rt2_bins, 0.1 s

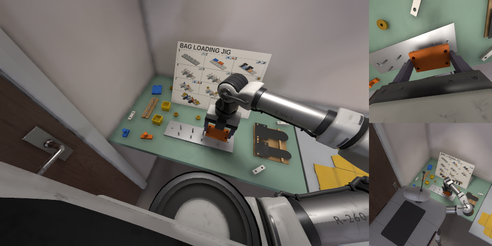R 568 -28 905, 1 -1 -100, -11 -99 1, 88. Base. Camera 241 20 1375, 57 16 -81, 27 -96 0

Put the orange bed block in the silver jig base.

0 126 130 126 128 128 132 74 128 128 128
